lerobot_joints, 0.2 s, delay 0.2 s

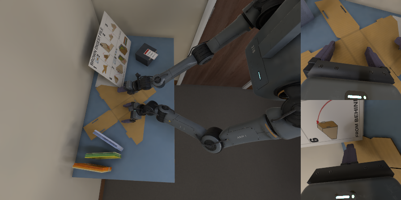R joints 36 -12 -30 34 21 -18 -74, 734 -33 859, 85 1 -53, -53 -4 -85, 0. L joints 30 13 -51 62 13 -38 -136, 683 124 843, 79 1 -62, 1 -100 0, 94. Torso joints 520. Base. Camera 529 421 1828, 0 -38 -93, -100 -5 2
{"right_j1.pos": 35.9, "right_j2.pos": -12.0, "right_j3.pos": -30.3, "right_j4.pos": 33.5, "right_j5.pos": 21.5, "right_j6.pos": -17.7, "right_j7.pos": -74.1, "right_grip.pos": 0, "left_j1.pos": 29.8, "left_j2.pos": 12.8, "left_j3.pos": -51.4, "left_j4.pos": 61.9, "left_j5.pos": 12.8, "left_j6.pos": -38.2, "left_j7.pos": -135.7, "left_grip.pos": 100, "t1.pos": 520.1, "forward.pos": 0.0, "left.pos": 0.0, "turn_left.pos": 0.0}

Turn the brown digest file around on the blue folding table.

{"right_j1.pos": 41.1, "right_j2.pos": -13.7, "right_j3.pos": -29.2, "right_j4.pos": 21.6, "right_j5.pos": 19.7, "right_j6.pos": -12.0, "right_j7.pos": -71.0, "right_grip.pos": 0, "left_j1.pos": 29.8, "left_j2.pos": 11.4, "left_j3.pos": -52.4, "left_j4.pos": 57.6, "left_j5.pos": 13.6, "left_j6.pos": -35.2, "left_j7.pos": -134.9, "left_grip.pos": 100, "t1.pos": 519.6, "forward.pos": -0.1, "left.pos": 0.0, "turn_left.pos": 0.0}
